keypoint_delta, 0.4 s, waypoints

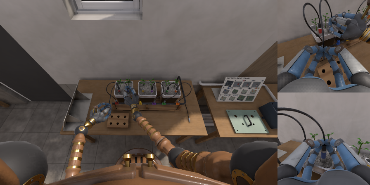R -102 864 603, -32 -4 95, 68 68 26, 10, tips 0 -9 179, 13 4 179, 5 21 176, -16 -5 174. L -254 879 430, 43 37 82, 75 -65 -10, 6, tips 0 11 177, 13 -2 178, 4 -14 175, -13 3 175. Base. Head 0 57. Camera 1117, 0 84 54, 100 0 0

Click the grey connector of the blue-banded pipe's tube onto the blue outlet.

R501506496506511502493497497t500515490i477496484m496483490r512504493 L500500501496504500504496499t500476482i463502471m497531477r530496477 B500500500
